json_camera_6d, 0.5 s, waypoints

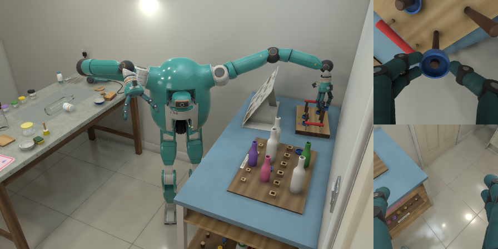R -205 -52 1431, 32 91 -27, -91 22 -35, 126, tips 0 -75 146, 12 74 147, -12 74 147. L 802 -106 1853, 11 93 34, 85 -27 46, 36, tips 0 27 145, 12 -26 147, -12 -27 147. Base. Camera 1037, -1 -86 -51
{"right": {"position": [-0.205, -0.052, 1.431], "rotation": [0.262, -0.357, -0.897, -0.909, 0.221, -0.353], "gripper": 0.126, "thumb": [0.000, -0.075, 0.146], "index": [0.012, 0.074, 0.147], "middle": [-0.012, 0.074, 0.147]}, "left": {"position": [0.802, -0.106, 1.853], "rotation": [-0.522, -0.241, 0.818, 0.846, -0.270, 0.460], "gripper": 0.036, "thumb": [0.000, 0.027, 0.145], "index": [0.012, -0.026, 0.147], "middle": [-0.012, -0.027, 0.147]}, "base": [0.000, 0.000, 0.000]}

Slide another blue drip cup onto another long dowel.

{"right": {"position": [-0.205, -0.052, 1.431], "rotation": [0.262, -0.357, -0.897, -0.909, 0.220, -0.353], "gripper": 0.126, "thumb": [0.000, -0.075, 0.146], "index": [0.012, 0.074, 0.147], "middle": [-0.012, 0.074, 0.147]}, "left": {"position": [0.801, -0.048, 1.891], "rotation": [-0.499, -0.113, 0.859, 0.847, -0.274, 0.456], "gripper": 0.021, "thumb": [0.000, 0.020, 0.144], "index": [0.012, -0.021, 0.146], "middle": [-0.012, -0.022, 0.146]}, "base": [0.000, 0.000, 0.000]}
